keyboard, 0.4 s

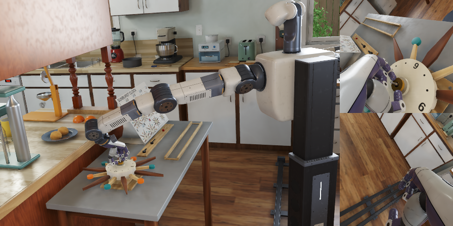R 629 576 2085, 0 100 0, -28 0 96, 27, tips 16 18 107, 16 76 107, 6 44 74, -10 41 66, -22 39 60. L -279 705 1531, 0 100 0, -65 0 -76, 12, tips 16 -28 107, 17 -65 108, 6 -45 63, -10 -43 57, -22 -42 51. Base. Camera 1593, -2 30 95, 100 8 0

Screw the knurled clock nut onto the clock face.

R> x1 L> d1 r1 w1 e6 x12
